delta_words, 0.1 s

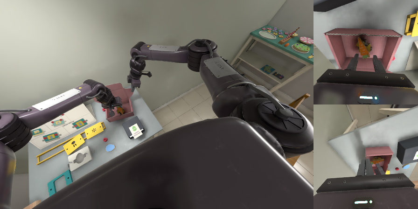R -169 580 458, -33 94 -11, 33 0 -94, 2. L -283 654 360, -4 97 22, -97 1 -24, 43. Base. Camera 726, 0 86 50, 100 0 0

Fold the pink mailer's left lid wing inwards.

R right 0 open 2 L left 19 up 39 near 9 tipaway 2 cw 11 tipright 1 close 19 B500500500
